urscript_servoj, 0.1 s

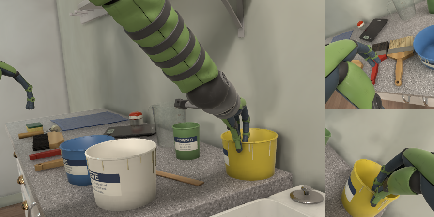R joints 32 44 5 82 117 17 -152, 803 -529 97, 42 0 -91, 91 0 42, 3, tips 15 31 146, 23 47 144, 6 49 144. L joints -40 25 -16 118 -70 26 82, 578 49 205, 0 0 -100, -100 0 0, 118, tips 15 27 141, 23 -110 144, 6 -110 144. Torso joints 529. Camera 47 -825 331, 82 55 -17, 55 -83 -8
servoj([0.5579, 0.7608, 0.0863, 1.4398, 2.0397, 0.2885, -2.6488]) # right
rq_move(249) # right
set_thumb([0.015, 0.031, 0.146]) # right
set_index([0.023, 0.047, 0.144]) # right
set_middle([0.006, 0.049, 0.144]) # right
servoj([-0.7060, 0.4436, -0.2797, 2.0597, -1.2161, 0.4617, 1.4335]) # left
rq_move(0) # left
set_thumb([0.015, 0.027, 0.141]) # left
set_index([0.023, -0.110, 0.144]) # left
set_middle([0.006, -0.110, 0.144]) # left
set_torso([0.529])

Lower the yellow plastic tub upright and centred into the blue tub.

rq_move(255) # right
set_thumb([0.017, 0.054, 0.143]) # right
set_index([0.020, 0.036, 0.138]) # right
set_middle([0.005, 0.043, 0.140]) # right
